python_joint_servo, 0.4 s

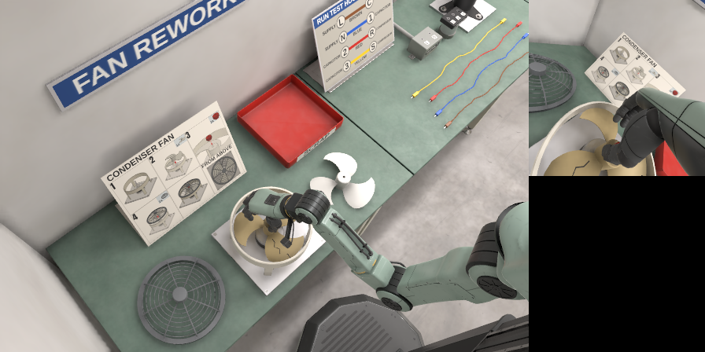R joints -18 6 121 0 -89 0, 551 172 156, 0 0 -100, 95 30 0, 50, tips 22 23 149, 27 92 150, 5 92 150, -16 92 145. Torso joints 771. Base. Camera 204 535 1406, 33 -33 -89, -64 -77 5
arm.servo_j([-0.314, 0.105, 2.105, -0.008, -1.561, 0.004])
arm.gripper.move(0.050)
arm.move_thumb(0.022, 0.023, 0.149)
arm.move_index(0.027, 0.092, 0.150)
arm.move_middle(0.005, 0.092, 0.150)
arm.move_ring(-0.016, 0.092, 0.145)
torso.move(0.771)
base.move(0.000, 0.000, 0.000)

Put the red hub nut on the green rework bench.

arm.servo_j([-0.261, 0.081, 2.135, 0.025, -1.572, -0.038])
arm.gripper.move(0.052)
arm.move_thumb(0.020, 0.021, 0.149)
